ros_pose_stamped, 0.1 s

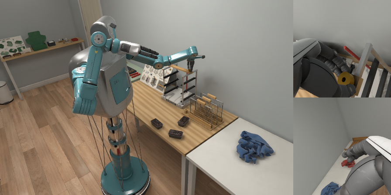R 419 -196 1549, 35 80 -49, 92 -39 1, 96, tips 15 -12 123, 21 106 124, 4 106 125. L 462 577 1127, 1 0 -100, 47 -88 0, 23, tips 15 -28 124, 24 -65 125, 6 -67 125. Base. Camera 803 -1036 1871, -37 77 -52, 92 39 -8
right_pose: {position: {x: 0.4193, y: -0.1963, z: 1.5490}, orientation: {x: -0.719, y: -0.479, z: -0.422, w: 0.274}}
right_gripper: {position: 0.0960}
right_thumb: {thumb_x: 0.0150, thumb_y: -0.0120, thumb_z: 0.1231}
right_index: {index_x: 0.0212, index_y: 0.1056, index_z: 0.1243}
right_middle: {middle_x: 0.0040, middle_y: 0.1063, middle_z: 0.1253}
left_pose: {position: {x: 0.4620, y: 0.5775, z: 1.1274}, orientation: {x: 0.970, y: 0.242, z: 0.003, w: 0.000}}
left_gripper: {position: 0.0226}
left_thumb: {thumb_x: 0.0153, thumb_y: -0.0283, thumb_z: 0.1241}
left_index: {index_x: 0.0236, index_y: -0.0648, index_z: 0.1247}
left_middle: {middle_x: 0.0061, middle_y: -0.0669, middle_z: 0.1254}
base: {forward: 0.0000, left: 0.0000, turn_left: 0.000}

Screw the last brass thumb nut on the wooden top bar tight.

right_pose: {position: {x: 0.4190, y: -0.1964, z: 1.5490}, orientation: {x: -0.719, y: -0.479, z: -0.423, w: 0.274}}
left_pose: {position: {x: 0.4620, y: 0.5774, z: 1.1264}, orientation: {x: 0.998, y: 0.069, z: 0.002, w: 0.001}}
left_gripper: {position: 0.0071}
left_thumb: {thumb_x: 0.0153, thumb_y: -0.0343, thumb_z: 0.1231}
left_index: {index_x: 0.0234, index_y: -0.0633, index_z: 0.1246}
left_middle: {middle_x: 0.0058, middle_y: -0.0612, middle_z: 0.1234}
